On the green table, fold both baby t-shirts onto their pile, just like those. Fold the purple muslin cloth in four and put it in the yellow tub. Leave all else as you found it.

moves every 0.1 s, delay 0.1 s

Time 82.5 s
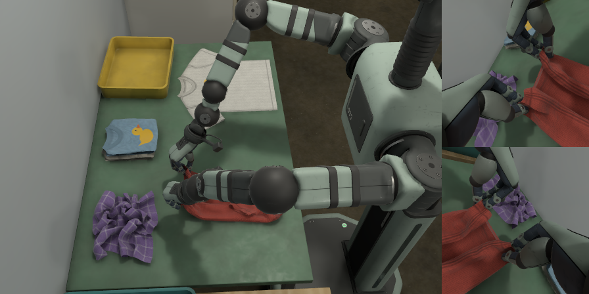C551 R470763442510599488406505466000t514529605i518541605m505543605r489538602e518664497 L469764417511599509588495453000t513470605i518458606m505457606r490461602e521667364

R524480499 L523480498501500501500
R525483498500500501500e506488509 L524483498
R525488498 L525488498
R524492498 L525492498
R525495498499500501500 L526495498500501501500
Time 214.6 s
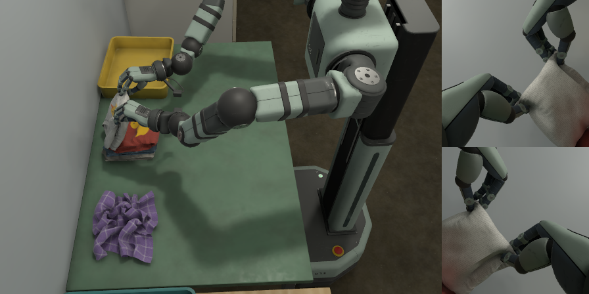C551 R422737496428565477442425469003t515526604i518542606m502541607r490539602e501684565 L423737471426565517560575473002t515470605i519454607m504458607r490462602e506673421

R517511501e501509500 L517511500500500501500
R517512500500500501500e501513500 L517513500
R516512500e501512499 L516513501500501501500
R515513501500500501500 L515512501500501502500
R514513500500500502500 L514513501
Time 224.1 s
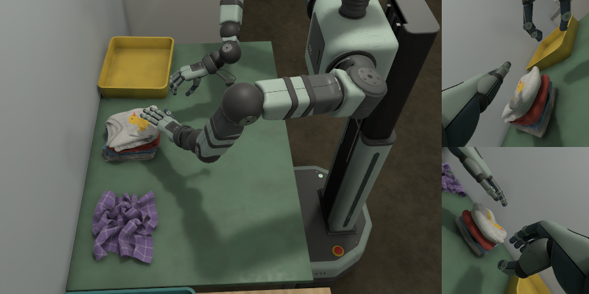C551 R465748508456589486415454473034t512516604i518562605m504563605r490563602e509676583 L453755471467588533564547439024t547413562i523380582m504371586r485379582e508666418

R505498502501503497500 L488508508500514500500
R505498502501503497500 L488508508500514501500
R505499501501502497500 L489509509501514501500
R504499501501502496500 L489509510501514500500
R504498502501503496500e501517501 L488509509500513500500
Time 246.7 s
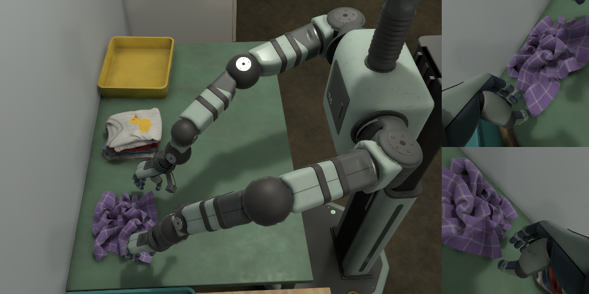C551 R444768430500600500402500517034t512516604i518562605m504563605r490563602e511690470 L446769380500600500599500490022t513477604i518444605m503443605r489442602e518670360

hold
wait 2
R502500501e500508505
Re500514507
R502500503500500500500e500514508
Re500513508
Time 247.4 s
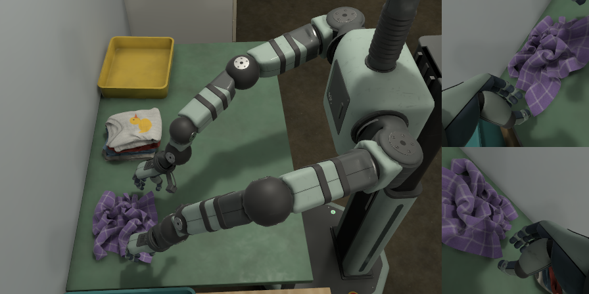C551 R444768430500600500402500517034t512516604i518562605m504563605r490563602e511693472 L446769379500600500599500490022t513477604i518444605m503443605r489442602e518670360

Re501515508
R502500501e501515508
Re502515508
R501499501e503517508
Re504517507
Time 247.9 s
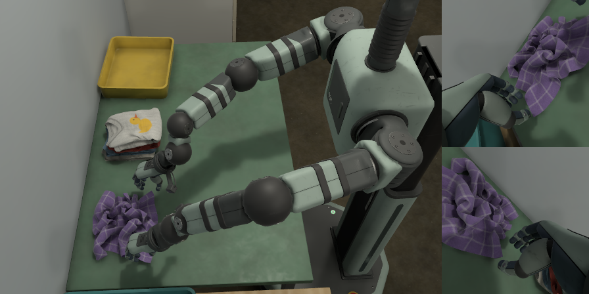C551 R444768430500600500402500517034t512516604i518562605m504563605r490563602e511700478 L446769379500600500599500490022t513477604i518444605m503443605r489442602e518670360

Re504516506
Re505517506
Re506518505
Re507517504
Rt500501500i500498500m500499500r500499500e507514502
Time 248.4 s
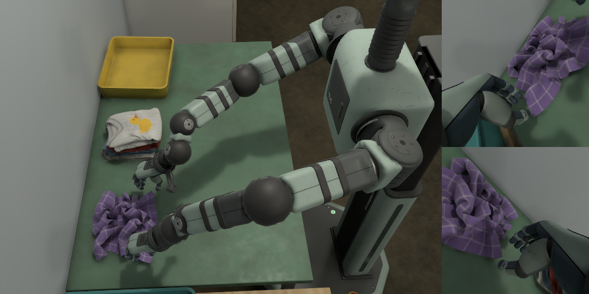C551 R444768430500600500402500518034t512516604i518562605m504563605r490563602e514712482 L446769379500600500599500490022t513477604i518444605m503443605r489442602e518670360

R500500501i500499500m500501500r500497500 L501500501
R499502500t501508499i500495499m500498500 L500502501
R497503498t500501500i500498500m500499500r500499500 L499504501
R497504497t500501500i500499500m499500500r500499500 L499505501
R497505497t500509498i500495499m500497499 L499506501
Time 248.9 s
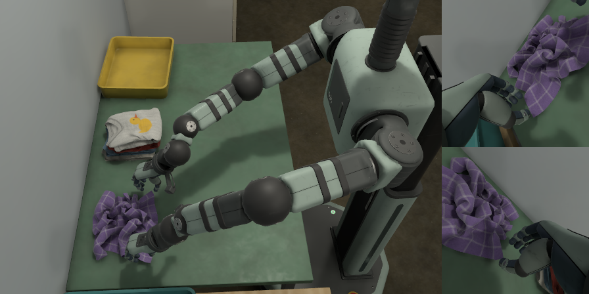C551 R443769430500600500402500518028t513520604i518559605m504562605r490560602e515713481 L445770379500600500599500490022t513477604i518444605m503443605r489442602e518671361

R497506498t500500501i500500501m500499500 L498507501
R498507498t500501500i500499500 L499508502
R499508499t500496501i500503501m500499501 L499507502
R500508499 L499507501
R501508499i500501500 L500507501
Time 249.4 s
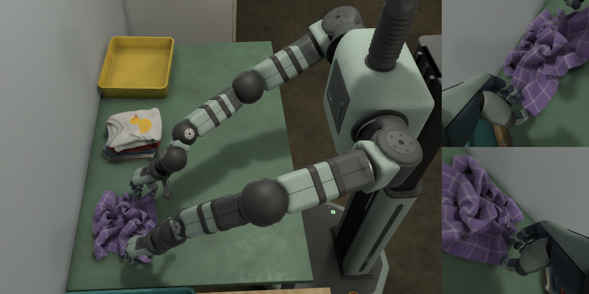C551 R441773428500600500402500518025t513521604i518558605m503561605r490560602e516711476 L444774380500600500599500490022t513477604i518444605m503443605r489442602e517675362

R501509500 L501507500
R502509500 L501507500
R502508500 L501507500
R502507501 L500505501
R502505501 L501504501
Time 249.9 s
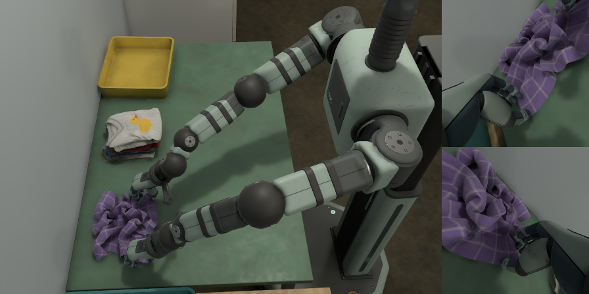C551 R441778427500600500402500518026t513520604i518559605m503559605r490560602e517710472 L443778379500600500599500490022t513477604i518444605m503443605r489442602e516678363

R502503501 L501503501
hold
R503500502
Rt501499500
hold
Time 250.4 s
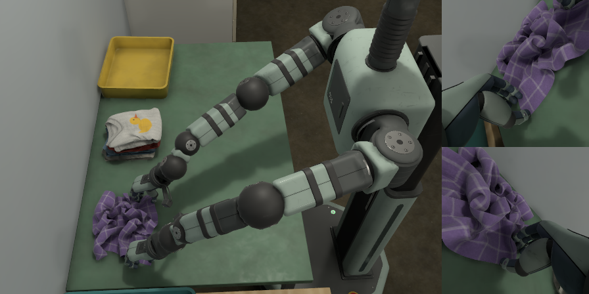C551 R440780426500600500402500518026t512520604i518559605m503559605r490560602e518709469 L443780379500600500599500490022t513478604i518444605m503443605r489442602e516680364

Rt501501500i500498500m500498500r500499500 Lt500499500i500502500m500501500r500502500
Rt500504500i500495500m500495500r500496500 Lt500496500i500505500m500504500r500505500
Ri500495500m500495500
Rt500504500i500494500m500495500r500496500 Lt500496500i500505500m500504500r500505500
Rt500504500i500494500m500494500r500496500 Lt500496500i500506500m500504500r500505500
Ri500494500m500495500r500496500 Lt500496500i500506500m500504500r500505500
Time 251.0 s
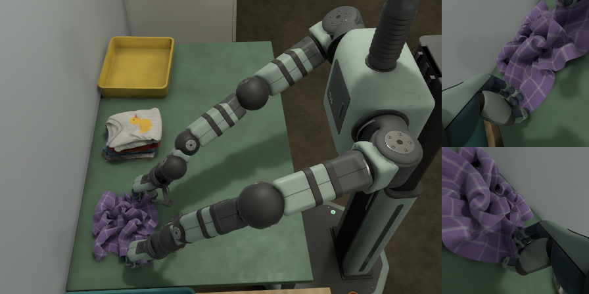C551 R440780426500600500402500518019t512523604i518554605m503554605r490556602e518709469 L443780379500600500599500489014t513474604i518448606m503447605r489447602e516680364

Rt500504500i500494500m500494500r500496500 Lt500496500i500506500m500504500r500505500
Rt500504500i500494500m500494500r500496500 Lt500496500i500507499m500505500r500505500
Rt500504500i500494500m500494500r500496500 Lt500496500i500507499r500505500
Rt500505500i500493499m500494499r500496500 Lt500496500i500506499m500505500r501505500
Rt501505500i500493498m500494499r500496500 Lt500495500i500505499m500505500r501506500
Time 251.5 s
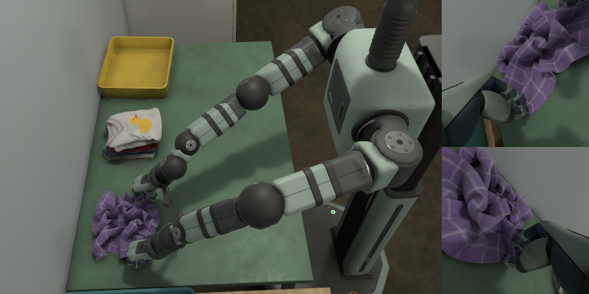C551 R440780426500600500402500518005t512527605i518545606m503546606r490549602e518709469 L443780379500600500599500489001t513469605i518457606m503454605r489456602e516680364

Rt501506500i500494498m500494499r500496500 Lt500495500i500504499m500505500r500506500
Rt501506500m500495500r500495500 Lt500494500m500505500
Rt501508498m500498499r500494500 Lt500493499m500505500
Rt502521492i498489496m501494497r500493500 Lt500493499m500502500
Rt504532484i497482491m501490494 Lt502485494i498509496m501503498
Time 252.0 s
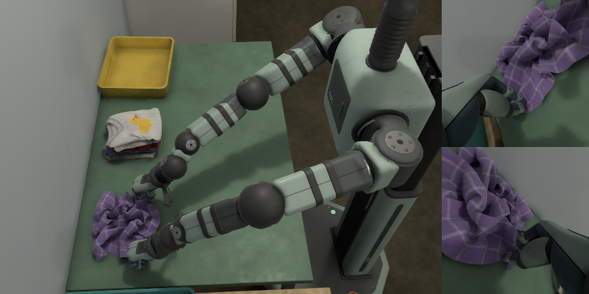C551 R440780426500600500402500518000t512529605i518541605m503541606r489542602e518709469 L443780380500600500599500489000t512466606i518459605m503460606r489462602e516680364

Rt505535482i497480490m501489494 Lt504473488i497516493m501506496
L501500501t506466481i497520489m501509494
Lt506469482i497520489
hold
hold
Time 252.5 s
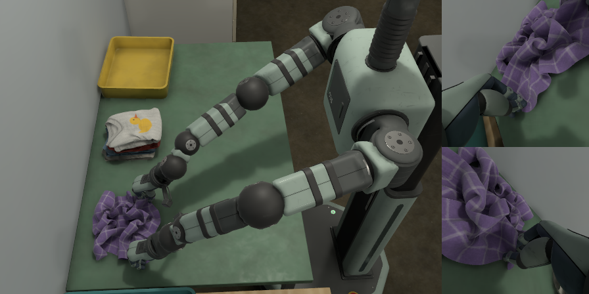C551 R440780426500600500402500518000t512530605i518541605m504541606r490538602e518709469 L443780380500600500599500489000t511459603i518462604m503460605r489462602e516680364

Li497517490
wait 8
R503497503500499501500 L501496501
R503493503 L502492501500500501500
R504487504500499502500 L503486500500500502500
R505482505500498502500 L504482500500500502500
R506479506500497503500e496507523 L505479500500500503500
